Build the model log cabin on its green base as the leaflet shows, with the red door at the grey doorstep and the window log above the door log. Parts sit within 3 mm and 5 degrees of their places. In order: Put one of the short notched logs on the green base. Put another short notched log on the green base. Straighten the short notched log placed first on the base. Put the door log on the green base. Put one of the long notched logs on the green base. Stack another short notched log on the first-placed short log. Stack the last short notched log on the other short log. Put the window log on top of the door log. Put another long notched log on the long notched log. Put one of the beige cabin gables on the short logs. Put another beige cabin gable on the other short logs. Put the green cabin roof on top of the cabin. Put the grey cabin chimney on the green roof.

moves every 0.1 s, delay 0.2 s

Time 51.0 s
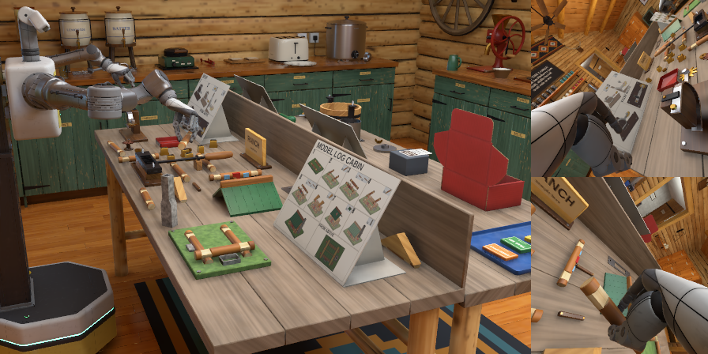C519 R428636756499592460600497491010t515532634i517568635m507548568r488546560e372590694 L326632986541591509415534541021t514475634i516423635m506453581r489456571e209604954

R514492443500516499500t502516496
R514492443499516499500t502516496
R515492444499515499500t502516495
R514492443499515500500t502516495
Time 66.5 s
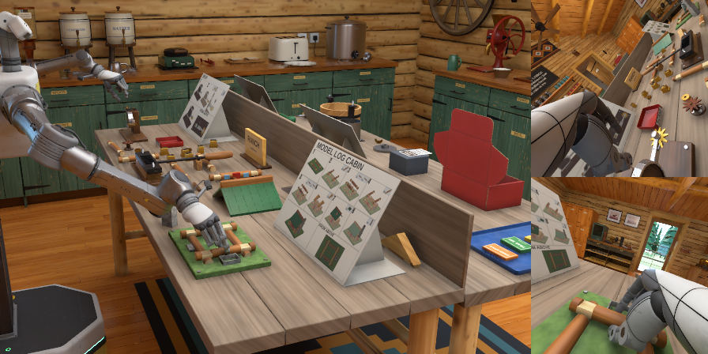C519 R470673610547587485534466412012t515531633i517569635m507549569r489546561e356606624 L330632931540591509415534540021t514475634i516423635m506453581r489456571e213604899

R499492501t499494500
R499486501t499497500i500504500m500500502r500499502e501488500
R499479501m500499506r500499505
R498467505500499500500i500503500m499500506r500498507
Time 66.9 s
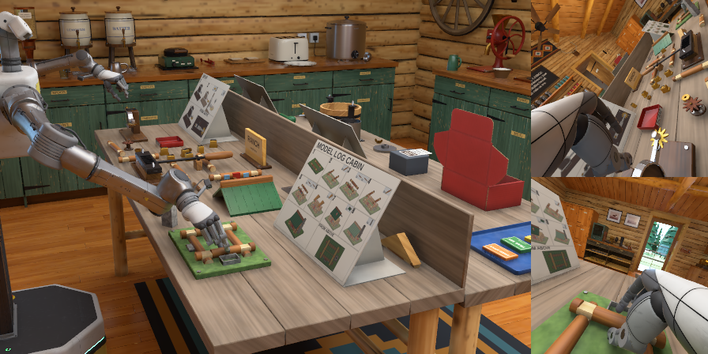C519 R470672611546587485534467412018t515526633i517572635m507549569r489546561e356605624 L330632931540591509415534541021t514475634i516423635m506453581r489456571e213604899

R496459512500497501500t500500501m499500506r500499506
R493459528499494503500m500498504r500499505
R490470543498491505500m500499504
R487484553497489506500i499500500m500499503
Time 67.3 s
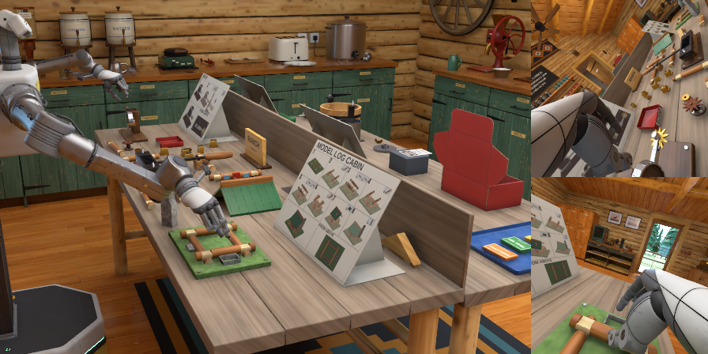C519 R469660613547587485536466413020t514526634i517575635m507548575r489544568e355596623 L330632931540591509415534541021t514475634i516423635m506453581r489456571e213604899

R487494557497488506500r500500501
R487499558497488506500
R487501558497488506500
R487501558497488506500e510507506
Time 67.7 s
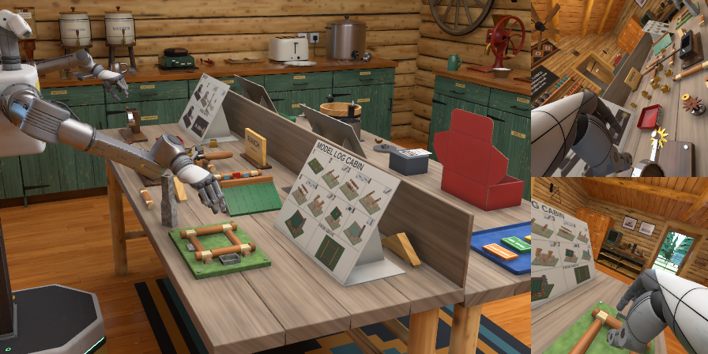C519 R465652630543590488548466419020t514525634i516576635m507547579r489544571e354589623 L330632931540591509415534540021t514475634i516423635m506453581r489456571e213603899

R487500559496487506500
R487500559496487505500
R487499559496488505500
R487501558496488505500
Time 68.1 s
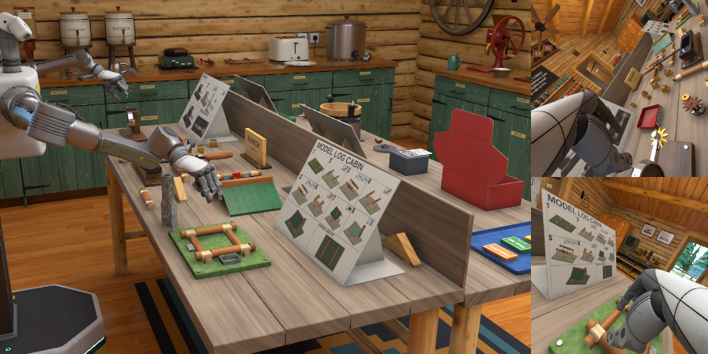C519 R459653657537592489565466432020t514525634i516576635m507546580r489544571e357592625 L330633931540591509415534540021t514475634i516423635m506453581r489456571e213605900

R487501558496488505500
R487501558496488505500e523523518
R487500558495488505500e526521522
R487500558495488504500e527521525
